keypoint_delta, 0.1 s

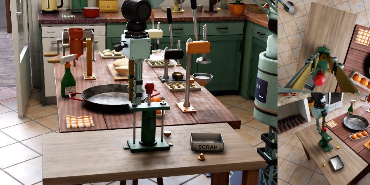R -7 582 1721, 0 100 0, -31 0 95, 42. Camera 1562, 0 31 95, 100 -1 0

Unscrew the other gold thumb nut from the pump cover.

R500500500477500497522500503
